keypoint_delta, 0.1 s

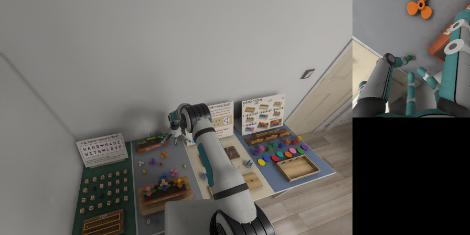R -9 938 653, 0 100 0, -9 0 100, 30, tips 0 -23 147, 111 -36 131, 13 19 146, -14 19 146, -113 -37 129. Base. Camera 1009, 0 73 69, 100 0 0

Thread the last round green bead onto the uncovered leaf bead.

R509525500499501495501501505t500500500i502499498m500500500r500500500l500500500 B500500500
